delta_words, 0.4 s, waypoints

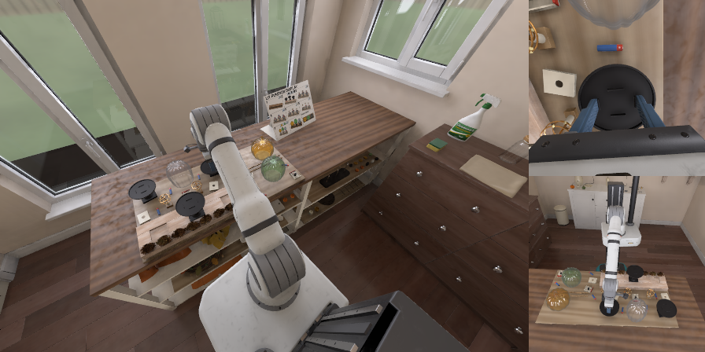R -301 721 707, 0 100 0, -47 0 88, 61. Base. Head -40 49. Camera 791, 0 76 65, 100 0 0

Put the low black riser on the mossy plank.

R left 4 up 73 near 11 cw 2 close 12 B500500500
